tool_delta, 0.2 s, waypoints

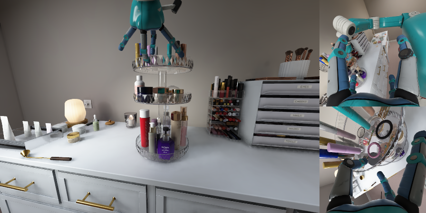R -30 -94 358, 0 74 67, -23 65 -72, 35, tips 0 -24 123, 96 0 108, 0 24 123, -96 0 109. L -201 -180 97, 97 18 15, 22 -41 -89, 126, tips 0 73 123, 73 0 123, 0 -73 123, -73 0 123. Camera 295, 0 19 98, 100 0 0

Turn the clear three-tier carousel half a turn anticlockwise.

R500501501500500500491t500505500i500500500m500495500r500500500
